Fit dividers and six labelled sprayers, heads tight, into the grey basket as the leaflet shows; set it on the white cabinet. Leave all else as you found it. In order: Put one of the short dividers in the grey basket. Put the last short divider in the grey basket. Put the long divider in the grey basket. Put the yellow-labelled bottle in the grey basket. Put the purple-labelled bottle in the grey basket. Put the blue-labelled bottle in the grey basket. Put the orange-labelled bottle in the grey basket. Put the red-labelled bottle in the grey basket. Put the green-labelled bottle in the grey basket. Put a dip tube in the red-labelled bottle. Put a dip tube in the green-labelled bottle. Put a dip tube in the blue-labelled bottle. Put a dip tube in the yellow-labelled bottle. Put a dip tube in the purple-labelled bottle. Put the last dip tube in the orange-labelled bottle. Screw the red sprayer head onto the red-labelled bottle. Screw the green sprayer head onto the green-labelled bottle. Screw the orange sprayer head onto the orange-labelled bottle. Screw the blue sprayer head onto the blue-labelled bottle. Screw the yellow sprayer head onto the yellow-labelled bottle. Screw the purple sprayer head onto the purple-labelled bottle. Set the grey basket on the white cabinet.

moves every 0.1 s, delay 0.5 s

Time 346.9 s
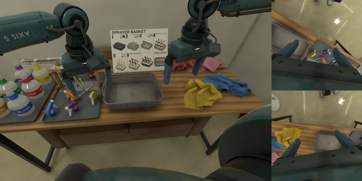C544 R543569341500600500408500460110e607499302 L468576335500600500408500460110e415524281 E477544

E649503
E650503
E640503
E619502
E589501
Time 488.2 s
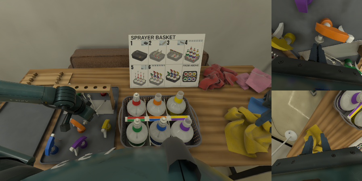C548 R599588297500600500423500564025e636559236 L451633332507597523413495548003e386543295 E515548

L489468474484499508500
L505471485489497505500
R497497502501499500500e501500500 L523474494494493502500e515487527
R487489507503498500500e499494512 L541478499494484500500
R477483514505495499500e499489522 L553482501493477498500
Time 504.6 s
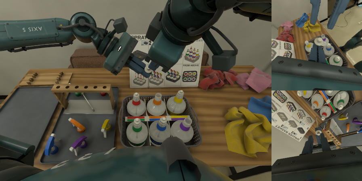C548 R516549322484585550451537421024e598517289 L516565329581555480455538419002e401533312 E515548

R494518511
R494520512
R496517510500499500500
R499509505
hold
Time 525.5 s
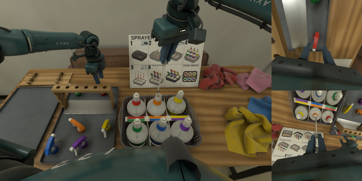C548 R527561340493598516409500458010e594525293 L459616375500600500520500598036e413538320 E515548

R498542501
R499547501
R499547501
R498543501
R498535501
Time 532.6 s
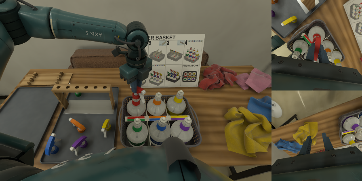C548 R605583286501599517400500508035e638538211 L506595339500600499586500551014e432527328 E515548

L499512502500554499500
L499512502500555499500
L500512502500555499500
L500512502500555499500e499504500
L500512502500555499500
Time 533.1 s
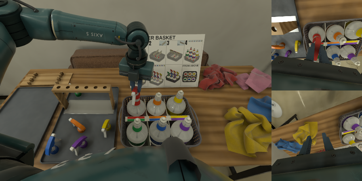C548 R605584286501599517400500508035e638538211 L506595340500600499589499455014e432529328 E515548

L500512501500555499500
R500500502 L500512501500555499500
L500512501499554499500
L500512501499554499500
L500512501499555499500e500507501
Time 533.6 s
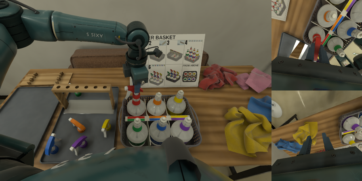C548 R605583286501599517400500508035e638538211 L506595340499600499509499400014e433529328 E515548

L500512500499555499500e498504500
L500512500499555499500e498505500
L500512500499554499500e498506500
L500512500498554499500
L500512499498555499500
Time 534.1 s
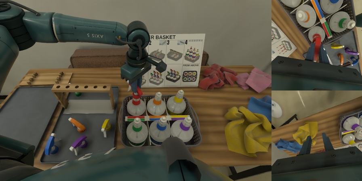C548 R605583286501599517400500508035e638538211 L506596340499600500421499439014e433531328 E515548

L500512499499555500500
L499512499499555500500
L499512499498554500500
L499512499498551500500
L499512499499533500500
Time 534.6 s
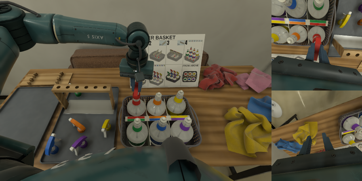C548 R605583286501599517400500508035e638538211 L506596340500600500406500534014e432532328 E515548

L498512499499513500500
hold
L499512500
L499511500
L499506500
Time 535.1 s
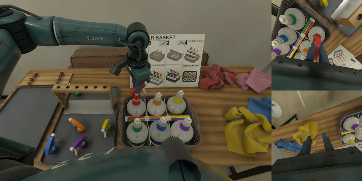C548 R605583286501599517400500508035e638538211 L506596340500600500466500594014e432533328 E515548

L500500500500498500500e502495500
L500499500500489500500
L500499500500476500500
L500499500500462500500
L500500500500452500500
L501500500499448500500
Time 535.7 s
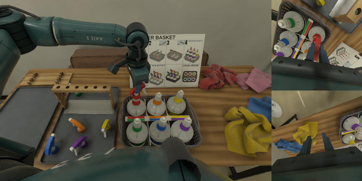C548 R604583286501599516400500508035e638538211 L506596339501600500467500594014e432533328 E515548

L501500500499447500500e502495500
L500500501500446500500
L500500501500446500500
L499500501500446500500
L500500500500447500500
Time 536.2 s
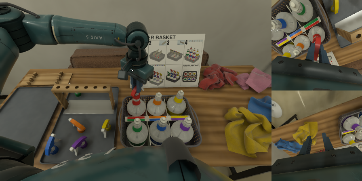C548 R604583286501599516400500508035e638538211 L506595339500600500413501549014e432532328 E515548

L500500500500447500500
L500500500500447500500e502496500
L499500501500446500500
L499500500500446500500
L499500500500446500500
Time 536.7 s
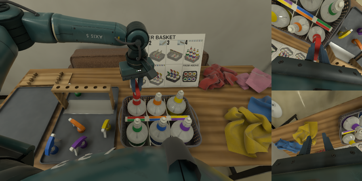C548 R604583286501599516400500508035e638538211 L506595340501600500408500461014e432531328 E515548

L500500500500446500500e502497500
L500500500499446500500
L500500499499446500500
L499500499500446500500e502496500
L500500500500447501500
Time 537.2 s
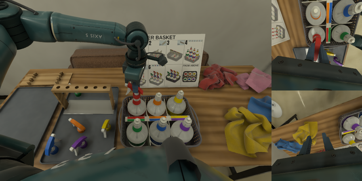C548 R604583286501599516400500508035e638538211 L506596340501600500493500400014e432530328 E515548

L500500500500446500500
L500500499500446500500e500495499
L499500499500447500500
L500499500500446501500
L500500500499446501500
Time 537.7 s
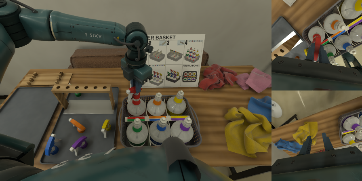C548 R605584286501599516400500508035e638538211 L506596340501600500574500433014e432529327 E515548

L501500500500446500500
L501500499500446500500e500493499
L500500499500446500500
L500500500500447500500
L500501500500450500500
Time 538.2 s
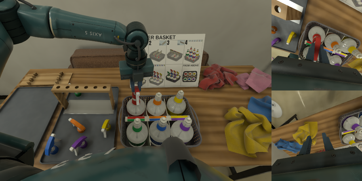C548 R604583286501599516400500508035e638538211 L506595340500600500593500536014e433526327 E515548

L500505500499469501500
L499510499499488501500
L498513499
L498515499498502501500
L498517500498512501500
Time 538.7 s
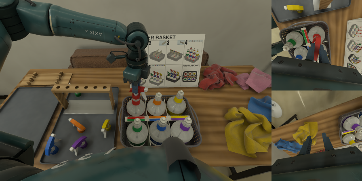C548 R604583286501599516400500508035e638538211 L506596339500600500522500598014e433524327 E515548

L497518499498525501500
L497518499498539501500
L497518499499549501500e499507501
L497518500499554500500
L497518500499556501500
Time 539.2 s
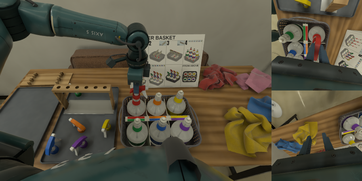C548 R605584286501599517400500508035e638538211 L506596340500600500518500598014e434524328 E515548

L497518500499556501500
L497518500499556500500
L497518501499555500500
L497518501499555500500e500507501
L498518501499555500500
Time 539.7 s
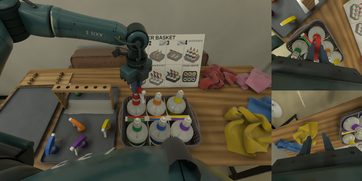C548 R605583286501599517400500508035e638538211 L506596340500600500586500551014e433526328 E515548

L498518501499555500500
L498518501499555500500
L498518501499555499500
L498518501499556499500
L499518501499556499500
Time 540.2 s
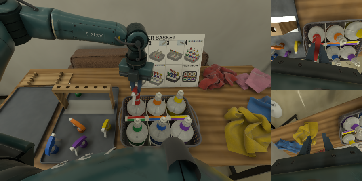C548 R605583287501599517400500508035e638538211 L506596340500600499589499454014e433527328 E515548

L499518501499555499500e500509501
L499518500499555499500e501508501
L499518500499555499500e501509501
L499518500498556499500e500510501
L499519500498556499500e500510501
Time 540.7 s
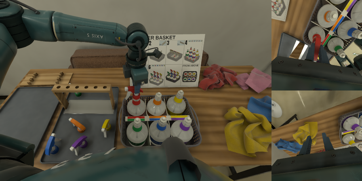C548 R605583287501599517400500508035e638538211 L506596340500600499509499400014e433530329 E515548

L499519500498555499500
L499519499498556500500
L498519498498556500500
L498518498498556500500
L498518498498556500500
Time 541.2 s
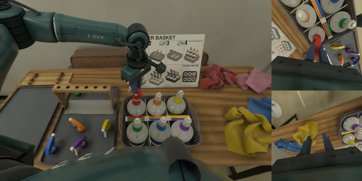C548 R605584287501599517400500508035e639538211 L506597341500600500421500439014e433530329 E515548

L498518498497555500500e502508501
L498518498498555500500e502507501
L497518498498556501500e501509501
L497518498498553501500e499508500
Re500503500 L496518498498534501500
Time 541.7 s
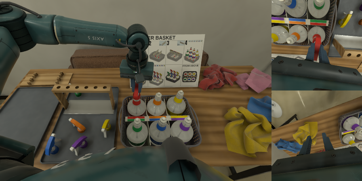C548 R604584286501599517400500508035e638538211 L506597340500600500403500525014e433532329 E515548

L497518498498514501500
hold
L497518499
L497517499
L498509499499502501500
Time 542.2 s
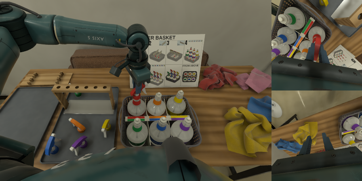C548 R604583286501599517400500508035e638537211 L507596340500600500463500593014e433531329 E515548

L499501500499499500500
L499499500499489500500
L499499499500477501500
L500500500500465501500
L501500501500456500500
L500500501500451500500
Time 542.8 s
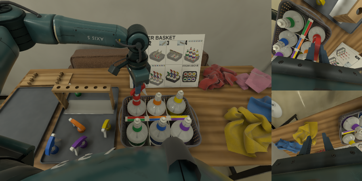C548 R604584286501599517400500508035e638538211 L507597340500600500468500595014e432531328 E515548

L499501500500449500500
L500500500500450500500
L500500500500450500500
L500501500500449500500e502496500
L500501501500449500500
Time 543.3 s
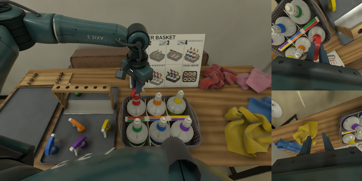C548 R604583286501599516400500508035e638538211 L506596340500600500426500568014e432531328 E515548

L500500500500450500500
L500500500500450500500
L499500500500450500500e499495499
L499501500500450500500
L500500500499450500500
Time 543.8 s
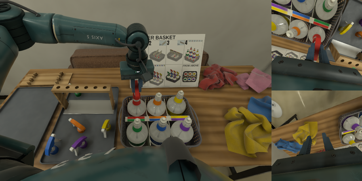C548 R604584286501599516400500508035e638538211 L506597340500600500404500470014e432530328 E515548

L500500500499453500500
L500501500500470500500
L500502500500488500522
hold
hold
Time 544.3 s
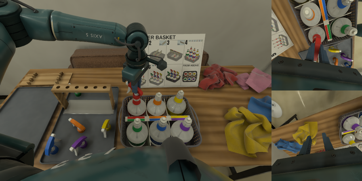C548 R604583286501599516400500508035e638538211 L506596340501600500467500406014e432528328 E515548

hold
L500498500
L500488500
L498478501
L492474503500501500500
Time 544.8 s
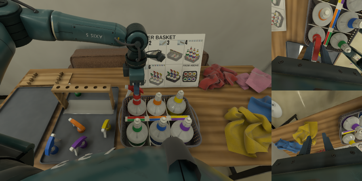C548 R604583286501599516400500508035e638538211 L506597340501600499503499400033e432528328 E515548

L484476506500503500500
L468485513500507500500e473493490
L454496519500511500500
L447505522500513500500
L445510522500514501500
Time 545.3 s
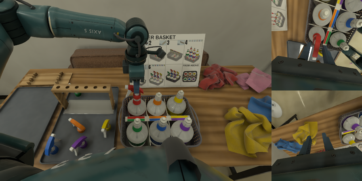C548 R604583286501599516400500508035e638538211 L505590340501600500503499400036e430525327 E515548

L445512522500515501500
L446512521500515500500
L446513521500515500500e473508481
L447514522501515500500e478507483
L448516522501514501500e482507485
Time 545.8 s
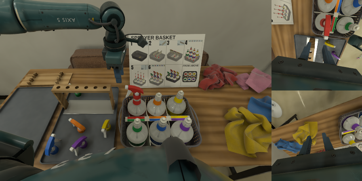C548 R605584286501599516400500508035e638538211 L487586348501600500488500401036e416525321 E515548

L448518521500513501500
L448522520500509500500
L449525520500504500500
L454530519
L460534517
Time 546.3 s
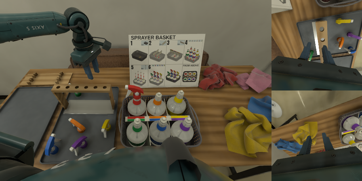C548 R604583286501599516400500508035e638538211 L457593360501600500461500408036e400531311 E515548

L474532511
L487527505
L496516502
hold
hold
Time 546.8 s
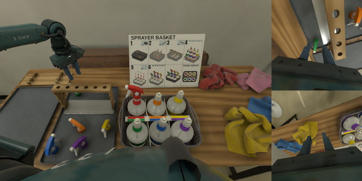C548 R605583286501599516400500508035e638538211 L430606371501600499450500414036e394536306 E515548

hold
hold
hold
L500499499
hold
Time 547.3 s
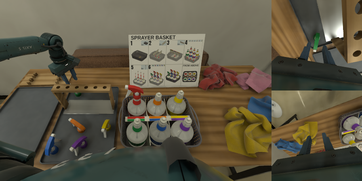C548 R604583286501599516400500508035e638538211 L422617374501600499449500414036e395540307 E515548

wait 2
L500512501501499501500
L499524501501497501500
L499529500
L499527500e506507505
L500523500500499500500e507505506
L500519500500499500464
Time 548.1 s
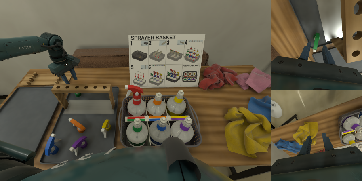C548 R604583286501599516400500508035e638538211 L422617374501600500450500414036e395541307 E515548

L500511500
hold
hold
hold
hold
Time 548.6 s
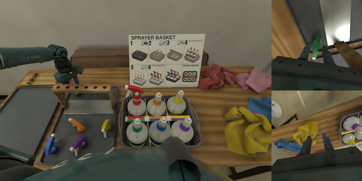C548 R605584286501599516400500508035e638538211 L422631374500600500453500412036e399545310 E515548

L500497500
L501486500
L502472500500498500500
L505457499500491500500
L509446498500483500500
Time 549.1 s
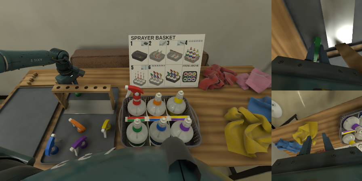C548 R604584286501599516400500508035e638538211 L422633374500600500453500412014e399546310 E515548

L516443496500472500500
L524444494499463500500
L532449492499458500500
L539453489500455500500e506480504
L545460485500455500500
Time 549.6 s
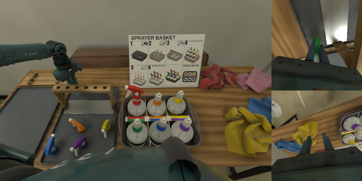C548 R605584286501599516400500508035e638538211 L423622374500600501458501409014e396541308 E515548

L549466481500455500500
L551473477500455500500
L552478474500455499500
L552483470500455499500
L551487467500455500500e520485512
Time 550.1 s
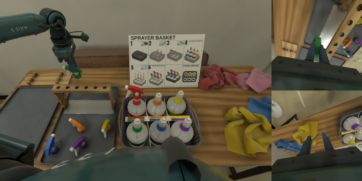C548 R604584286501599516400500508035e638538211 L440590369500600501532501405014e397529308 E515548

L550490464500455500500e522483512
L548493460499455499500e523484511
L545496457499455499500
L542498455500455500500
L541501452500455500500
